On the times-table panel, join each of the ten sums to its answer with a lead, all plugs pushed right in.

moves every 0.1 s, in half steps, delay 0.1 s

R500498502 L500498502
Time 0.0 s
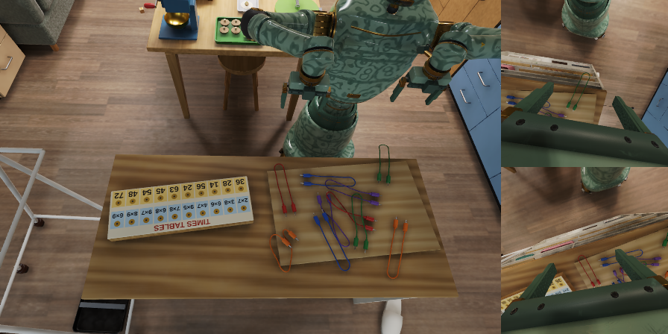C562 R551682402500600500600500493110e511651458 L644686415500600501600500493110e715636428

R500494502 L500494502e501490506
R501480504e504470511 L501482504e499470516
R501464506498500500500e507448517 L501466504498500500500e496452523
R501450506e509440517 L501452504e494442525
R500444502e513436514 L501444504e494438525
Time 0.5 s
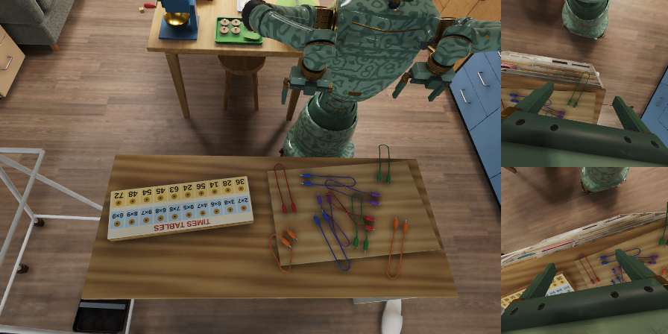C562 R551674403500600499600500493110e513641461 L644679415500600500600500493110e715626433

R500452500e512442510 L500450502e494446521
R500460500e508452509 L500458500e495454515
R500460500e508454509 L500460500e496456513
R498460500e507452507 L500460500e496456513
R500460500e509452506 L500460500e494456513
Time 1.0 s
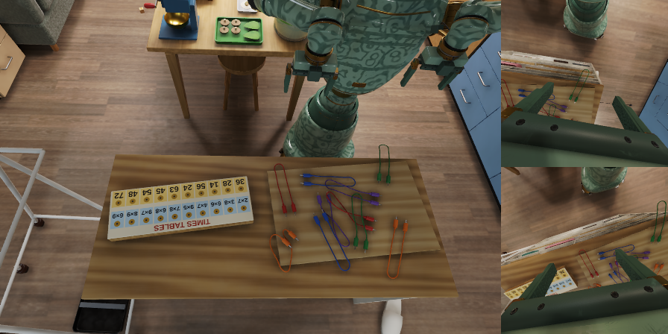C562 R551662402500600499600500493110e516626464 L644666415500600500600500493110e713612438

R502462500e509454504 L500462500e494458511
R500470500e507460503 L502470500e497464507
R500482498500500500500e502470502 L500482498500500500500e498472502
R500496498e502488500 L500496498e498488500
hold
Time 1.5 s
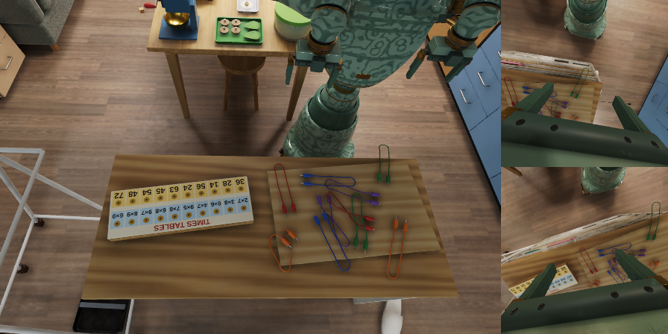C562 R551656402500600499600500493110e517617465 L644660415500600500600500493110e712604439

hold
R500496502500500500500 L500496502500500500500
R501496504
hold
B502497499
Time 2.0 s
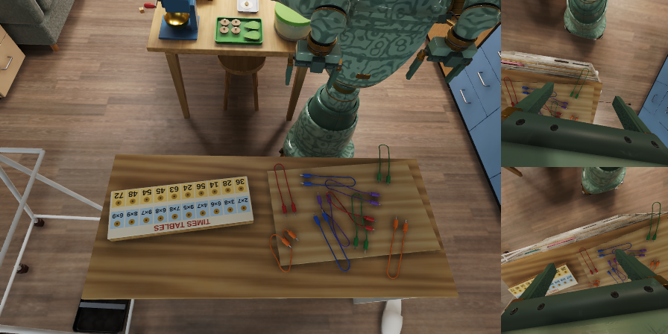C562 R551656402500600500600500493110e517617465 L644660415500600500600500493110e712604440

B504494498
B505491498
B507487497
B509484496
B511481495
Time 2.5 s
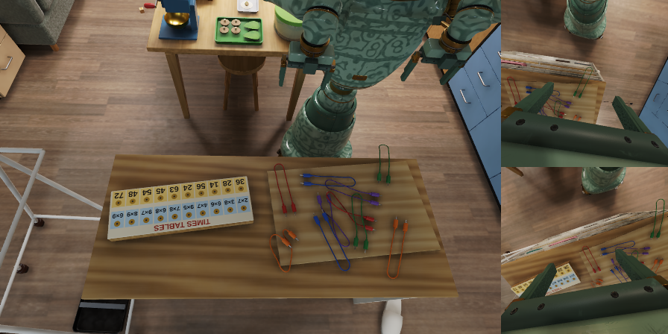C562 R544656400500600500600500492110e511617463 L637660412500600500600500492110e705604436

B513478494
B515475493
B516472492
B517470492
B519468492
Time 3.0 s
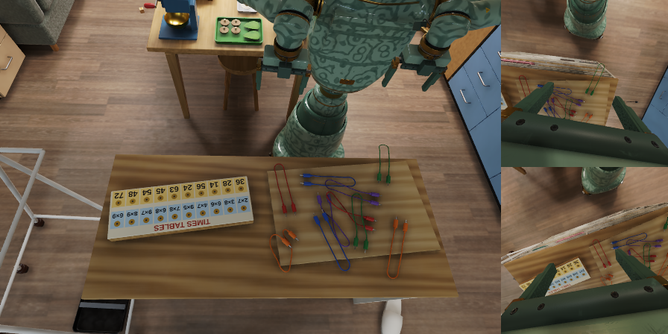C562 R525656395500600500599500489110e494617459 L619660404500600500599500489110e688604427

B521465491
B522462490
B522461489
B523459489
B525458489
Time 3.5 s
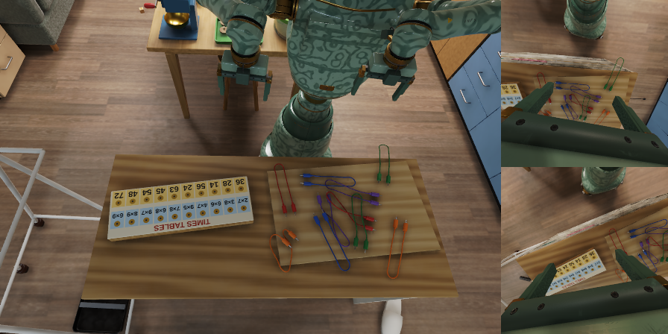C562 R498656389500600500599500485110e470617454 L593660395500600500599500485110e662604414

B525457489
B526455488
B526454488
B527454488
B527454488
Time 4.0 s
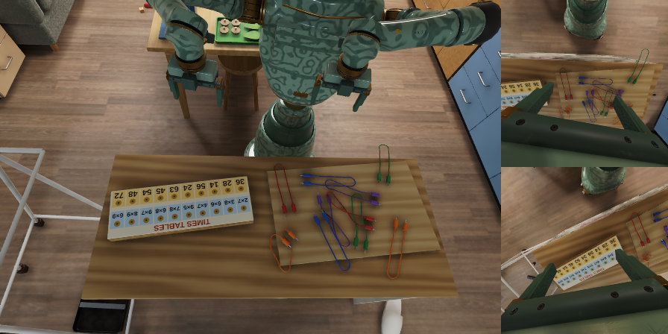C562 R466656383500600500598500481110e441617449 L561660384500600500598500480110e632604401

B527453487
B526454487
B526455488
B526455488
B526455488
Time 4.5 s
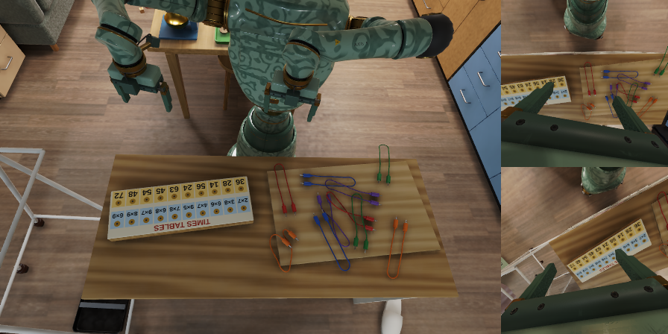C562 R433656379500600500597500476110e411617446 L528660376500600500597500476110e599604388

B525457489
B525457489
B523460489
B522462490
B521464491
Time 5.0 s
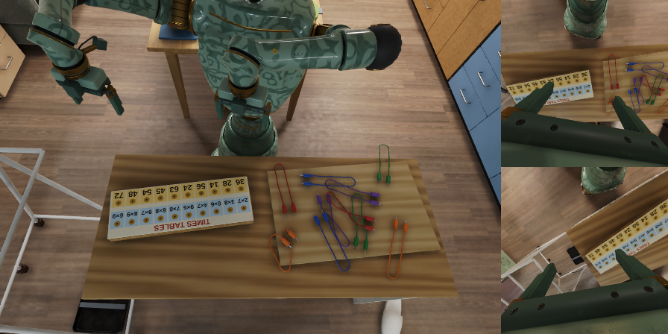C562 R403656376500600500596500472110e384617445 L497660369500600500596500472110e569604379

B520465491
B519467491
B517470492
B516473493
B515476493
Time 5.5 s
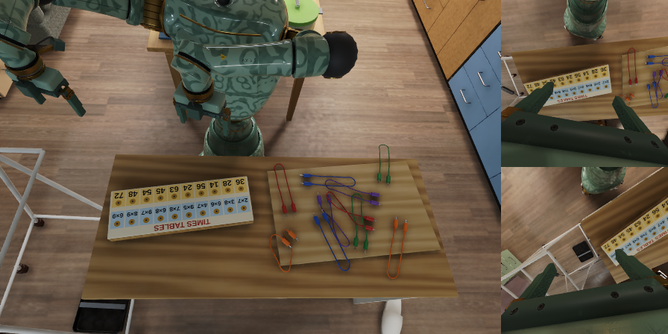C562 R380656375500600500595500469110e363617444 L474660365500600500595500468110e546604372

B513479494
B510481495
B509484496
B507488497
B505491498
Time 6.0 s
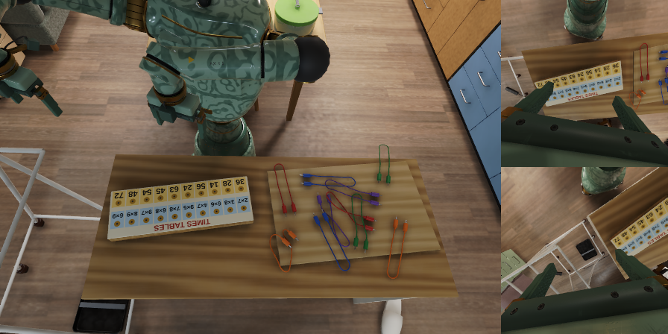C562 R367656375500600500595500467110e352617444 L461660363500600500594500467110e534604369

B503494498
L502498502
hold
hold
hold
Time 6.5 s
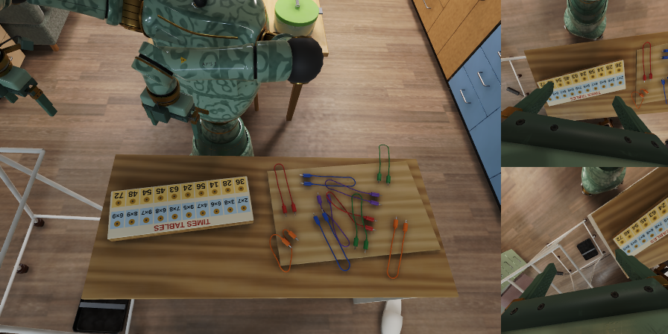C562 R366656375500600500594500467110e350617444 L460660362500600500594500466110e532604368

hold
hold
hold
hold
hold
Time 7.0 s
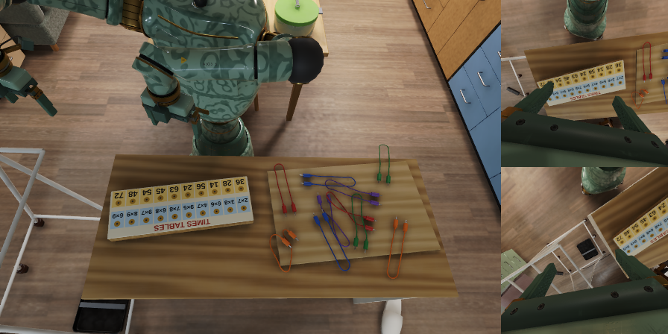C562 R366656375500600500594500467110e350617444 L460660362500600500594500466110e532604368

L500500498498500500500
L499500494496502503500
L496500489494504503500
L494502481491506506500
L494502477487510506500e506502499
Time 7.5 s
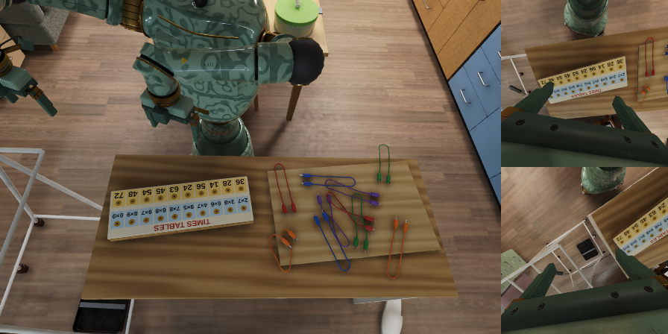C562 R366656375500600500594500467110e350617444 L459660360498600497593500464110e532604368

L491500471485512507500e508500501
L490500465481512509500e508502499
L487498460479514510500e509506496
L486496456475518511500e509506496
L483494450472522511500e513508496
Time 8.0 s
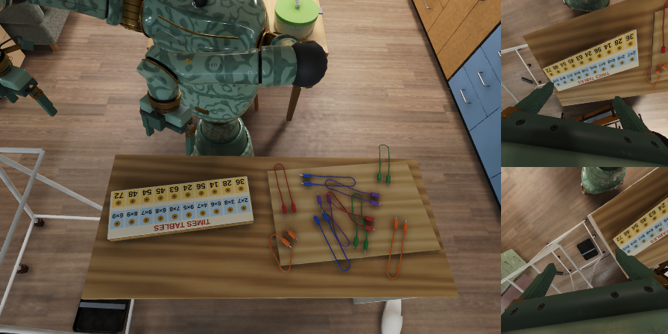C562 R366656375500600500594500467110e350617444 L455660349487597479587501451110e534606367

L483490448470524512500e513508496
L480484447465526510500e513508496
L476476443461530511500e515510495
L474470444457532510500e517510495
L474466446453534509500e519512494
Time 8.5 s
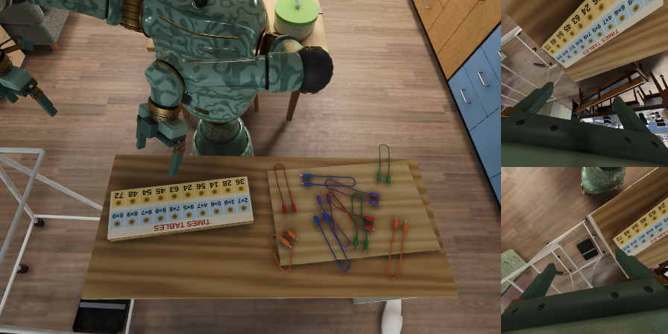C562 R366656375500600500594500467110e350617444 L449656334469583454571488431110e538608366

L473458450450536507500e519512494
L471452454446540504500e520512496
L471446461441542500500e520512496
L470440471439542499500e521516494
L471436483434544496500e521516494
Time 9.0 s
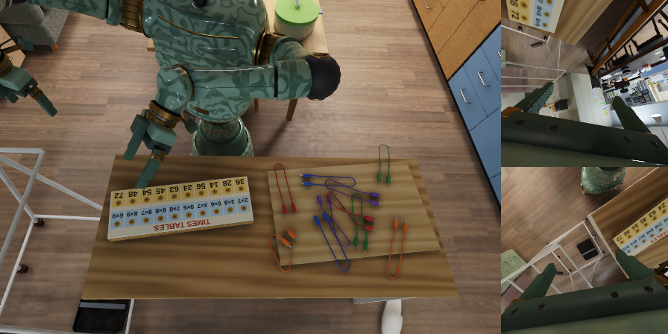C562 R366656375500600500594500467110e350617444 L440642322445552435543451424110e543612364

L472436493430544494500e524516496
L472436505425546491500e524518496
L475438517423546488500e524520496
L477444529420542486500e524520496
L480452538418542482500
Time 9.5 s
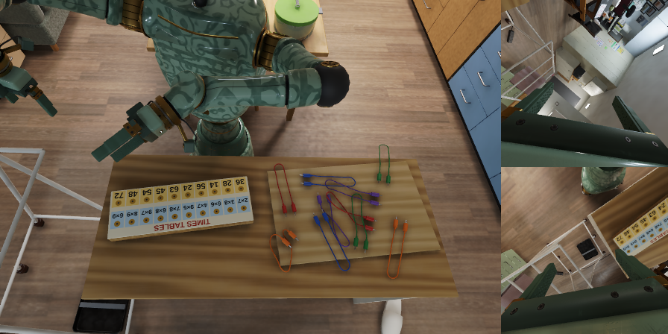C562 R366656375500600500594500467110e350617444 L433626324420513441509406466110e549616363

L486462545415542479500
L494476546413540477500
L500494543412538475500
L505514538411536471500
L514534530413534467500
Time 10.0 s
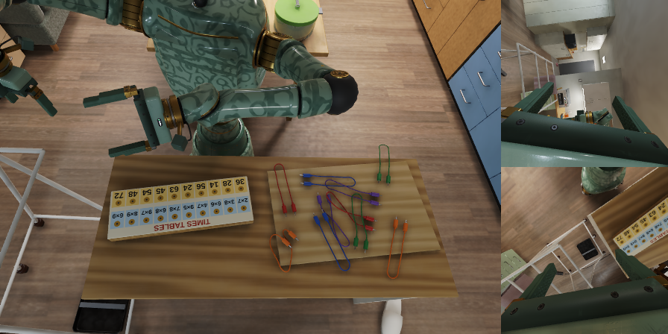C562 R366656375500600500594500467110e350617444 L431621335405497470490409541110e555621363

L524554518414534463500
L532572508415532456500
L544590496418530454500e527524503
L554602486422530451500e525528502
L564610474427528446500e523522504
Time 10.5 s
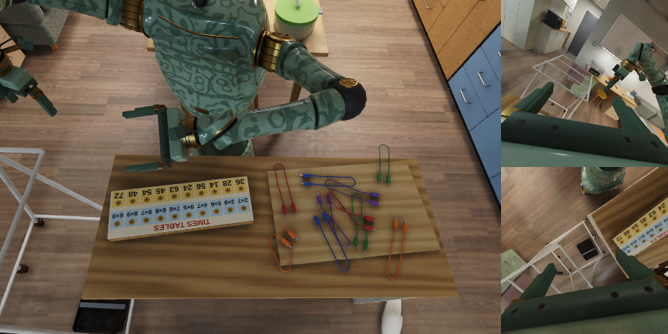C562 R366656375500600500594500467110e350617444 L442644337404526496491482598110e563629363

L575612466433526445500e521520504
L588612456441526442500e521516506
L599608452446524439500e519516507
L608602448454522439500e515514505
L617592448461522440500e518514507
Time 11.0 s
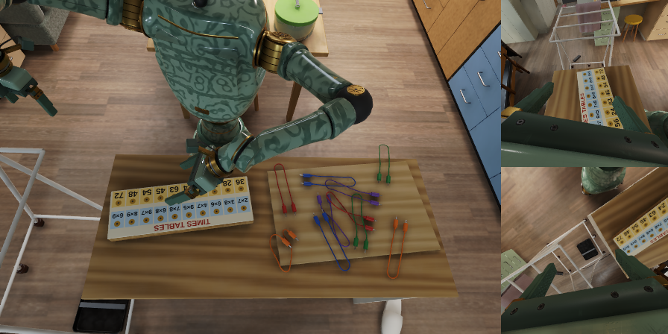C562 R366656375500600500594500467110e350617444 L467674324429570490521534592110e569634365

L623582449467520439500e516510507
L622570454473516442500e513512506
L620558458480512445500e511512504
L620548464484510446500e514508508
L617538471489508449500e511508506
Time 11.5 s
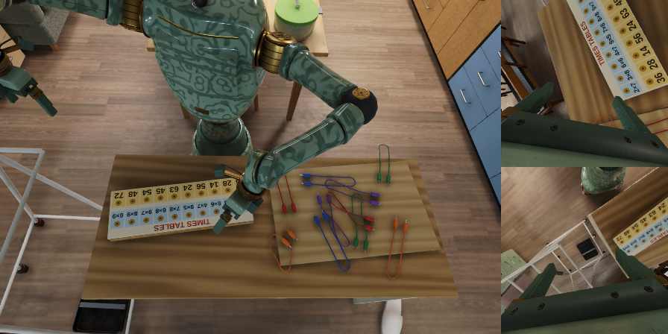C562 R366656375500600500594500467110e350617444 L501693312471593479554534577110e574638367

L610528476491508453500e511510506
L600520480494506456500e511510506
L591516486497502462500e507508503
L579512490500502467500e507508503
L568506494501502471500e507508503
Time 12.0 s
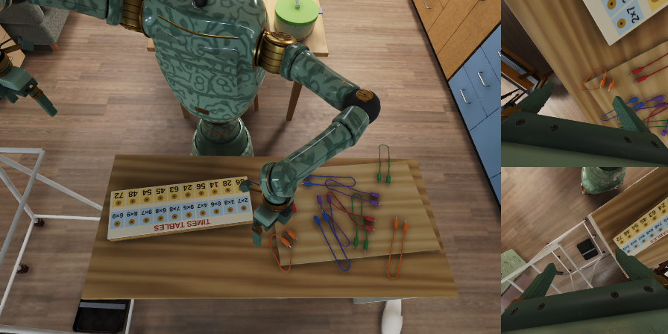C562 R366656375500600500594500467110e350617444 L528699306507597476568513572110e577641369

L558504498500500476500
L548502497500498480500
L538500499501500486500
L527498501500500490500e504504501
L516498501501498492500e502508500
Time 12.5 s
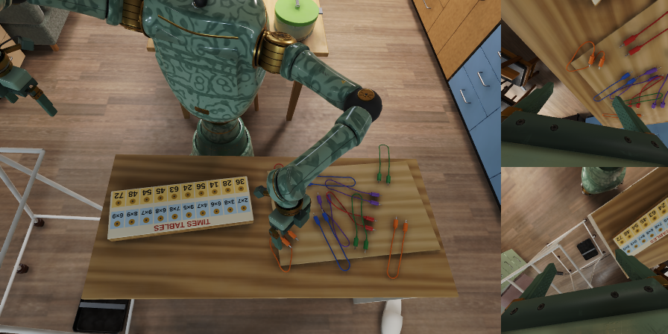C562 R366656375500600500594500467110e350617444 L541700306523594476569501572110e579642370

L508500501e500504500
hold
hold
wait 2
L500514500498502498460
L498534500495502495460
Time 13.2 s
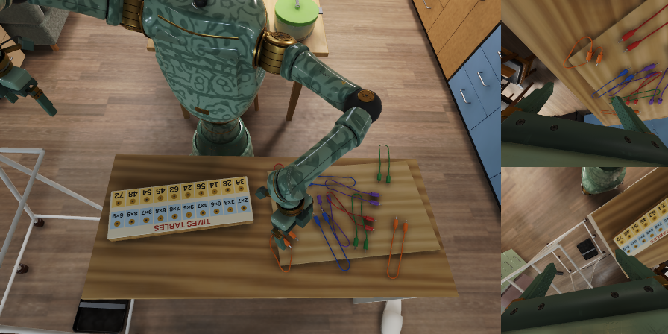C562 R366656375500600500594500467110e350617444 L542700305525594476569500572110e579643370

L500552502490500492460
L500562502488500490460
L500564500490500490467
L498562500490500490500
L498548502492500491500
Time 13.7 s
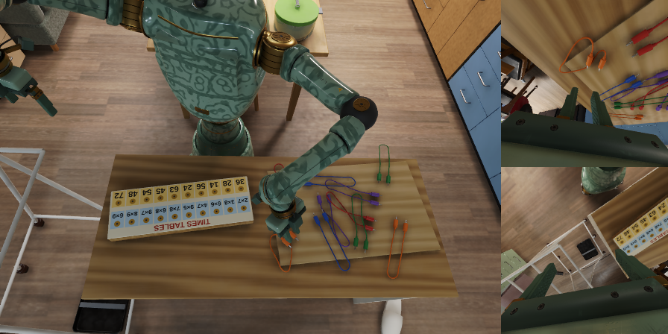C562 R366656375500600500594500467110e350617444 L542716305533589468569500572026e577649368

L500532502495500495500
L500516502
hold
hold
hold
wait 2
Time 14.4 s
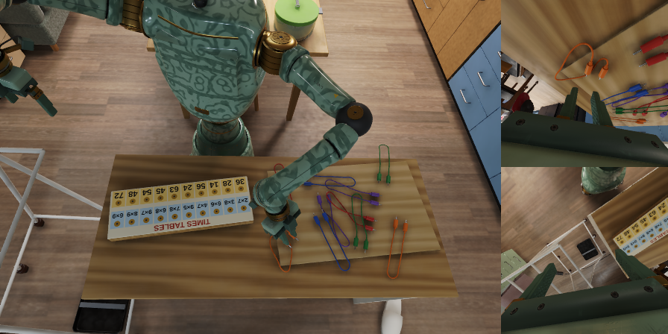C562 R366656375500600500594500467110e350617444 L542722306536587466569500572026e576650367

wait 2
R504502499500494502500
R508506497501482504500 L500498502
R513510492501472504500
R518516489501460506500
R524520486503448508500 L500498500
